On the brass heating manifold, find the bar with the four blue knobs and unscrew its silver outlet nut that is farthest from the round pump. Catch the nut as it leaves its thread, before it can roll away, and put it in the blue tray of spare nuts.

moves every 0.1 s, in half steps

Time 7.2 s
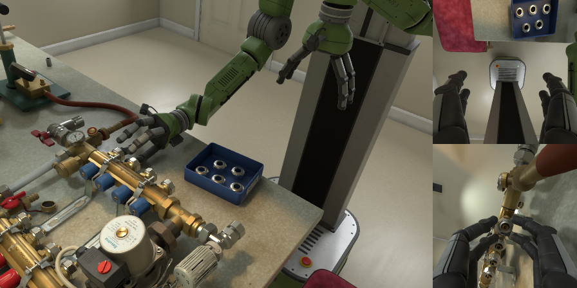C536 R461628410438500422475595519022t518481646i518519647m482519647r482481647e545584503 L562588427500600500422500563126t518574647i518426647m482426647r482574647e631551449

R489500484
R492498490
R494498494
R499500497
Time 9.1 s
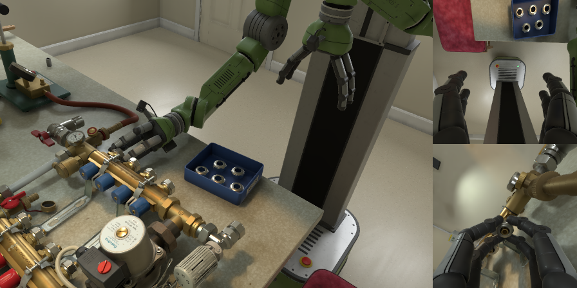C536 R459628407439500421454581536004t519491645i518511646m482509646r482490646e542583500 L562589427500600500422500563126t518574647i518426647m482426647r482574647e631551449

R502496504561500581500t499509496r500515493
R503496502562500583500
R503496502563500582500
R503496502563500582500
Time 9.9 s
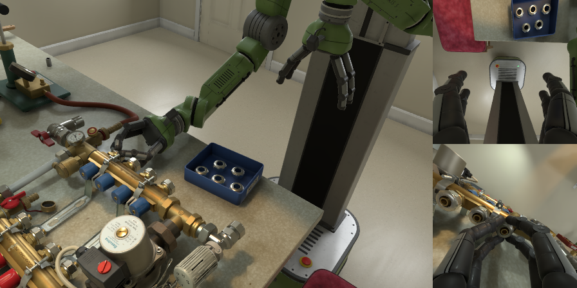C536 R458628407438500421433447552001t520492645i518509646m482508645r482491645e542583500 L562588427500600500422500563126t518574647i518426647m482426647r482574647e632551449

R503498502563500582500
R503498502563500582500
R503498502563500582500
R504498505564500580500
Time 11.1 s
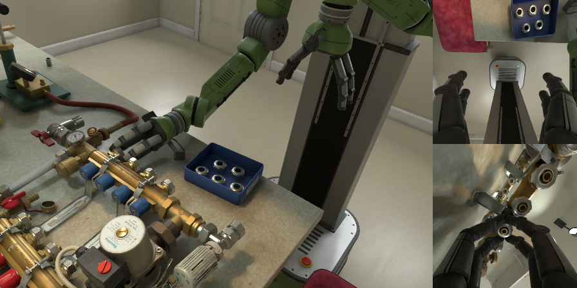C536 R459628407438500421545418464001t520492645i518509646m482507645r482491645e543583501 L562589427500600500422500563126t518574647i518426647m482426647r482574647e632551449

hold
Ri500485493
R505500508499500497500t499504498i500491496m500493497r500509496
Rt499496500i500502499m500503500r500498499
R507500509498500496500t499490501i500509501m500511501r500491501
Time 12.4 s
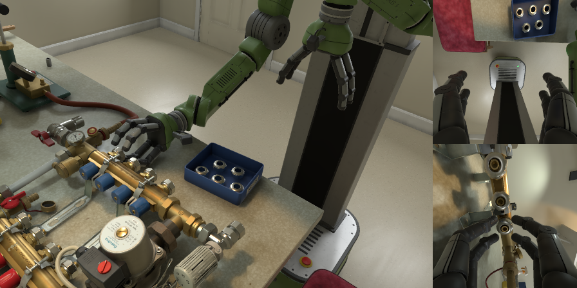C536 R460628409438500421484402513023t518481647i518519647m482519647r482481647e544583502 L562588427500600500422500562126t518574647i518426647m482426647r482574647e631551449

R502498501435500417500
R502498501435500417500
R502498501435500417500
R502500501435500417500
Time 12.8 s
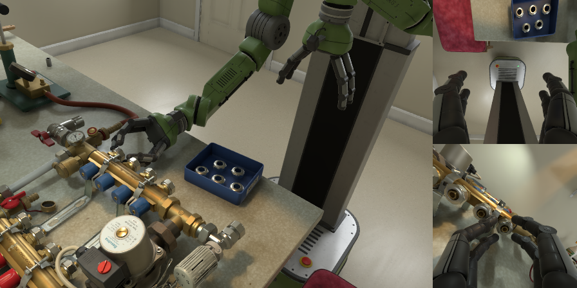C536 R460628409438500421435445551023t518481647i518519647m482519647r482481647e544583502 L562588427500600500422500563126t518574647i518426647m482426647r482574647e631551449

R502500501435500417500
R501498503435500417500
R501498503435500417500
R502498501437500418500
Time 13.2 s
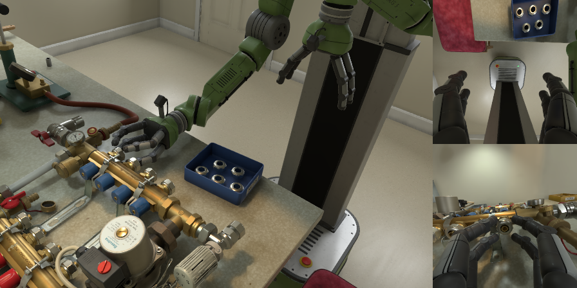C536 R460628409438500421422509561023t518481647i518519647m482519647r482481647e544583502 L562588427500600500422500563126t518574647i518426647m482426647r482574647e631551449

R502498501437500418500
R502498501435500417500
R502498501439500422500
R500498500446500431500
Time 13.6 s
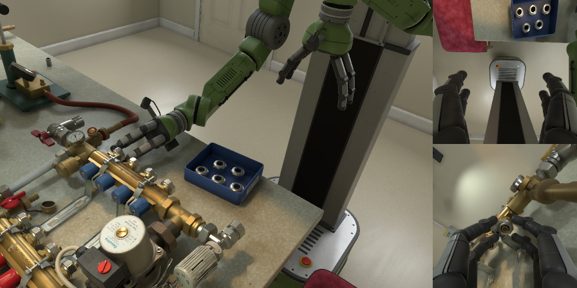C536 R460628409439500421453580537023t518481647i518519647m482519647r482481647e544583502 L562588427500600500422500563126t518574647i518426647m482426647r482574647e631551449

R496498495459500448500
R493498489470500464500
R494498490483500478500
R498498496491500488500
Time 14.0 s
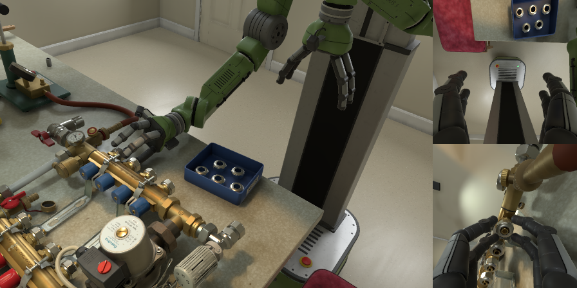C536 R459628407439500421474594521023t518481647i518519647m482519647r482481647e542583500 L562588427500600500422500563126t518574647i518426647m482426647r482574647e631551449

hold
hold
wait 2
Rt500503500i500497500m500497500r500503500
R500500500501500503500t500505500i500495500m500495500r500505500
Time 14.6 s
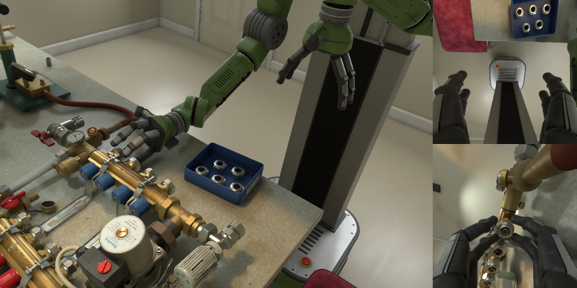C536 R459628407438500421476595519021t518481647i518519647m482518647r482481647e542583500 L562588427500600500422500563126t518574647i518426647m482426647r482574647e631551449

Rt500505500i500495500m500495500r500505500
R502498501502500501500t500505500i500495500m500495500r500505500
R503498502504500505500t500505500i500495500m500495500r500505500
R502498501508500510500t500505500i500499500m500495500r500500499
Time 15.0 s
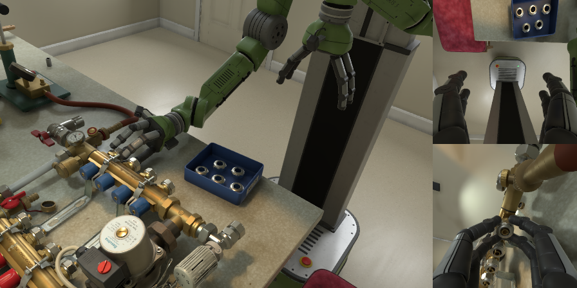C536 R459628407438500421473594521010t518488647i518514647m482513647r482486647e542583500 L562588427500600500422500563126t518574647i518426647m482426647r482574647e631551449

R502498501518500525500t500501500i500497499m500498499r500503499
R502498501531500542500t500505497i500490496m500492496r500510496
R502498501546500560500t500508496i500483493m500487494r500516494
R502498501558500574500t500511494i500481491m500484492r500518492
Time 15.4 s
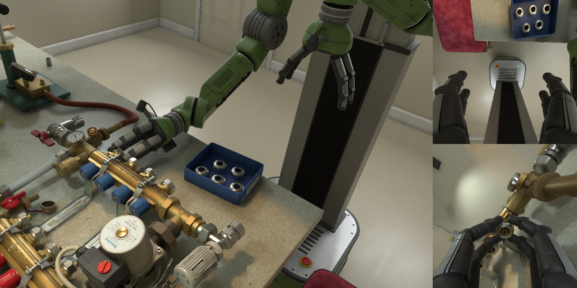C536 R458628407438500421449576540003t519491646i518511646m482511646r482488646e542583500 L562588427500600500422500563126t518574647i518426647m482426647r482574647e631551449

R502500501563500582500t500508496i500485493m500483492r500516493
R502500501563502582500i500489495m500484493
R502500501563502582500
R502498501563502582500i500488495m500487494r500514494
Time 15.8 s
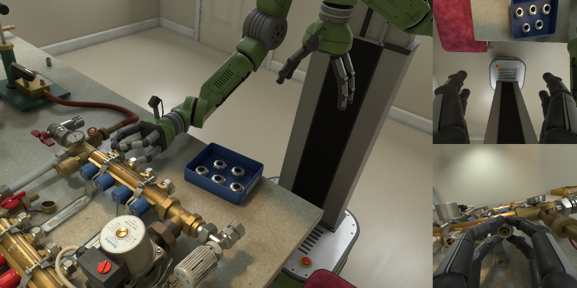C536 R458628407439500421422511561000t520493644i518508645m482509646r482490646e542583500 L562588427500600500422500563126t518574647i518426647m482426647r482574647e631551449

R503498502565500583500t499507497i500487494m500486493r500515493
R503498502563500582500
R503498502563500582500
R503498502565500583500i500486494
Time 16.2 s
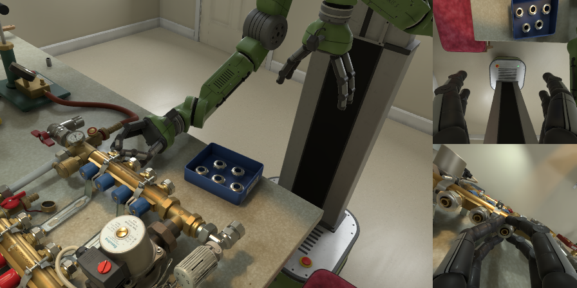C536 R459628407438500421438439549000t520493644i518508645m482509646r482490645e542583500 L562588427500600500422500563126t518574647i518426647m482426647r482574647e631551449

R503498502563500582500
R503498502563500582500
R503498502563500582500
R503498502562502579500
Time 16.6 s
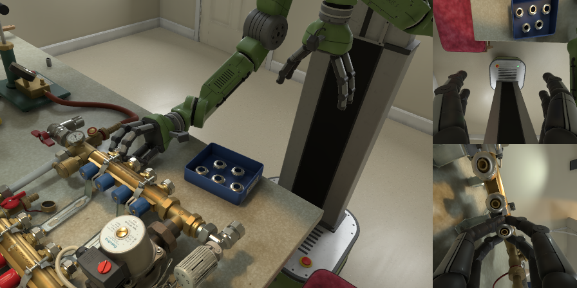C536 R459628407439500421488401509000t520493644i518508645m482508646r482490645e542583500 L562588427500600500422500563126t518574647i518426647m482426647r482574647e632551449

R502498504560502575500
R504498505554500569500
R504498505540500554500
R506500506527500537500
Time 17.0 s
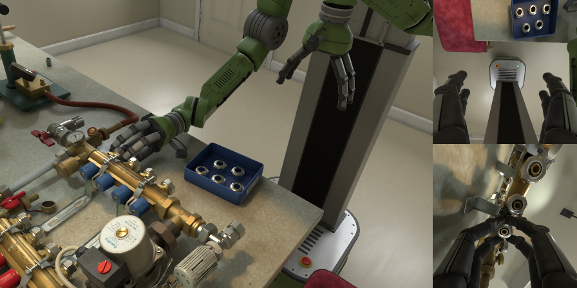C536 R459628407438500421536411472000t520493645i518508645m482508646r482490645e542583500 L562588427500600500422500563126t518574647i518426647m482426647r482574647e632551449

R507498509517500522500
R507498509510500511500
hold
hold
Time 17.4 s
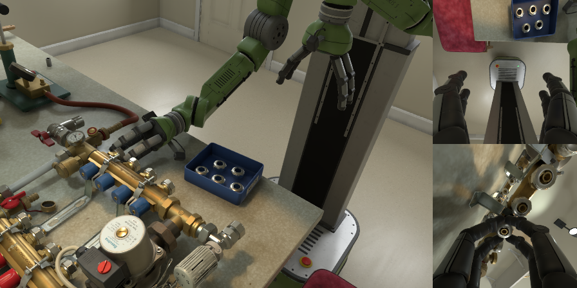C536 R459628407438501421545419464000t520493645i518508645m482508645r482490645e543583501 L562589427500600500422500563126t518574647i518426647m482426647r482574647e632551449

R507500509498502499500
R505500508t499503498i500492496m500492496r500510496
R505500508497502498500t499495500i500503499m500503499r500499499
Rt499489502i500510501m500510501r500492501
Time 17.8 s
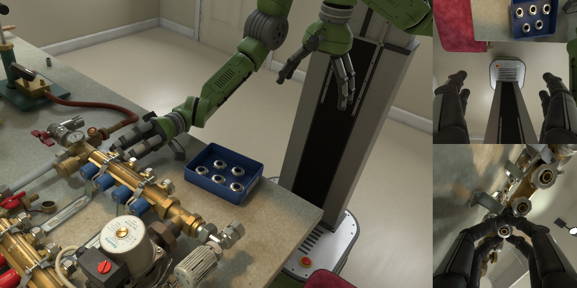C536 R459628407438500422545418464001t520492645i518509645m482509645r482489646e543583501 L562588427500600500422500563126t518574647i518426647m482426647r482574647e632551449

R507500509493500491500t499488502i500511501m500511501r500491501
R507498509489500487500t499491502i500510501m500510501r500492501
R504498505484500479500t499497501i500505501
R502498504476500470500i500501500m500501500r500499500
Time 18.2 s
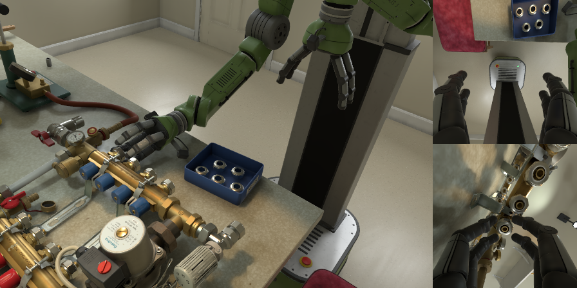C536 R460628409438500422537412470025t519480647i518520647m482520646r482480647e544583502 L562588428500600500422500563126t518574647i518426647m482426647r482574647e632551449

R502498504458500449500t500501500i500499500
R503498502444500430500r500501500
R502498501436500420500m500499500
R502498501434500419500i500499500
